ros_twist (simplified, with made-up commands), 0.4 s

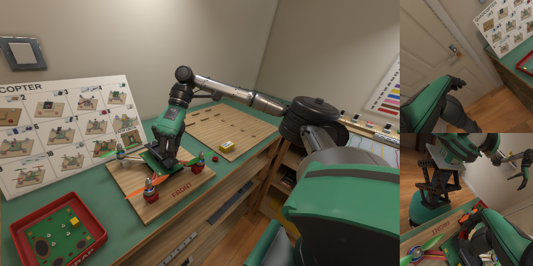R 435 -308 987, 0 0 -100, -41 91 0, 16, tips 15 31 124, 24 61 125, 6 62 125, -10 43 56, -22 42 51. L 432 286 1086, 1 0 -100, -100 1 -1, 96, tips 15 12 123, 21 -106 124, 4 -106 125, -13 -107 122, -28 -104 102. Base. Head -46 26. Camera 128 -66 1303, 56 -64 -52, -71 -70 10

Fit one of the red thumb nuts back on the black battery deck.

right_twist: {linear: {x: 0.003, y: 0.006, z: -0.018}, angular: {x: 0.00, y: 0.00, z: 0.00}}
right_gripper: {position: 0.000}
right_thumb: {thumb_x: 0.000, thumb_y: 0.000, thumb_z: 0.000}
right_index: {index_x: 0.000, index_y: 0.000, index_z: 0.000}
right_middle: {middle_x: 0.000, middle_y: 0.000, middle_z: 0.000}
right_ring: {ring_x: 0.000, ring_y: 0.000, ring_z: 0.000}
right_little: {little_x: 0.000, little_y: 0.000, little_z: 0.000}
left_twist: {linear: {x: 0.000, y: 0.000, z: 0.000}, angular: {x: 0.00, y: 0.00, z: 0.00}}
left_gripper: {position: 0.096}
left_thumb: {thumb_x: 0.000, thumb_y: 0.000, thumb_z: 0.000}
left_index: {index_x: 0.000, index_y: 0.000, index_z: 0.000}
left_middle: {middle_x: 0.000, middle_y: 0.000, middle_z: 0.000}
left_ring: {ring_x: 0.000, ring_y: 0.000, ring_z: 0.000}
left_little: {little_x: 0.000, little_y: 0.000, little_z: 0.000}
cmd_vel: {linear: {x: 0.000, y: 0.000}, angular: {z: 0.000}}
head: {pan: 0.00, tilt: 0.00}
